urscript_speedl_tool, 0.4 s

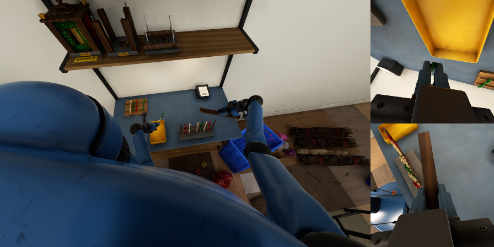R 237 698 480, -69 71 17, 24 0 97, 24. L -213 815 455, 32 75 58, -94 20 26, 10. Base. Camera 919, 0 87 49, 100 0 0

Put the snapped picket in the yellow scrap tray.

speedl(in_tool([0.000, 0.000, 0.000, 0.00, 0.00, 0.00]), a=5) # right
rq_move(254) # right
speedl(in_tool([0.117, 0.020, -0.011, 0.42, 0.06, -0.58]), a=5) # left
rq_move(255) # left
set_base([0.000, 0.000, 0.000])
